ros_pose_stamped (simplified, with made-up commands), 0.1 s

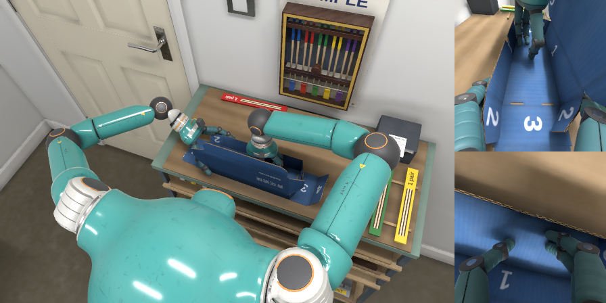R 414 -26 877, 0 -1 -100, 33 -94 1, 48, tips 0 -33 145, 12 32 146, -12 32 147. L 411 120 891, -6 -82 -57, -100 5 3, 126, tips 0 81 142, 12 -65 148, -12 -69 148. Base. Camera -128 -234 1855, 48 29 -83, 39 -92 -9
right_pose: {position: {x: 0.4138, y: -0.0262, z: 0.8772}, orientation: {x: 0.986, y: 0.169, z: 0.001, w: 0.005}}
right_gripper: {position: 0.0479}
right_thumb: {thumb_x: 0.0000, thumb_y: -0.0332, thumb_z: 0.1451}
right_index: {index_x: 0.0115, index_y: 0.0316, index_z: 0.1463}
right_middle: {middle_x: -0.0115, middle_y: 0.0320, middle_z: 0.1465}
left_pose: {position: {x: 0.4105, y: 0.1198, z: 0.8910}, orientation: {x: 0.615, y: -0.639, z: 0.308, w: 0.345}}
left_gripper: {position: 0.1261}
left_thumb: {thumb_x: 0.0000, thumb_y: 0.0807, thumb_z: 0.1420}
left_index: {index_x: 0.0115, index_y: -0.0649, index_z: 0.1481}
left_middle: {middle_x: -0.0115, middle_y: -0.0690, middle_z: 0.1478}
base: {forward: 0.0000, left: 0.0000, turn_left: 0.000}

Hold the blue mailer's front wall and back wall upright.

right_pose: {position: {x: 0.4124, y: -0.0261, z: 0.8691}, orientation: {x: 0.986, y: 0.168, z: 0.000, w: 0.002}}
right_gripper: {position: 0.0505}
right_thumb: {thumb_x: 0.0000, thumb_y: -0.0366, thumb_z: 0.1455}
right_index: {index_x: 0.0115, index_y: 0.0319, index_z: 0.1464}
right_middle: {middle_x: -0.0115, middle_y: 0.0295, middle_z: 0.1474}
left_pose: {position: {x: 0.4093, y: 0.1180, z: 0.8899}, orientation: {x: 0.612, y: -0.641, z: 0.314, w: 0.340}}
left_gripper: {position: 0.1178}
left_thumb: {thumb_x: 0.0000, thumb_y: 0.0731, thumb_z: 0.1456}
left_index: {index_x: 0.0115, index_y: -0.0593, index_z: 0.1480}
left_middle: {middle_x: -0.0115, middle_y: -0.0631, middle_z: 0.1478}
base: {forward: 0.0001, left: 0.0000, turn_left: 0.000}
